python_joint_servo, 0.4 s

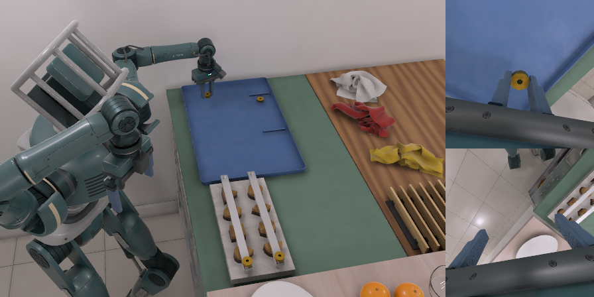R joints 156 32 -111 95 -35 103 -121, 325 -136 443, 0 0 -100, 0 100 0, 110. L joints 97 136 -95 94 -95 90 -72, 56 672 85, 0 0 -100, -51 -86 0, 27. Torso joints 386. Base. Camera 837 -689 1239, -34 65 -68, 88 47 0
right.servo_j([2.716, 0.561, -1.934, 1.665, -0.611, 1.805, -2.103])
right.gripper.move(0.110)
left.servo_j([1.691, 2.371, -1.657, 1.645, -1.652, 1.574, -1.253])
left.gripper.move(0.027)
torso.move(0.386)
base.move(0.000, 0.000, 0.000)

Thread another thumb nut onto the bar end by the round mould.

right.servo_j([2.716, 0.559, -1.934, 1.660, -0.610, 1.808, -2.105])
left.servo_j([1.685, 2.286, -1.592, 1.905, -1.607, 1.658, -0.390])
left.gripper.move(0.018)
torso.move(0.384)
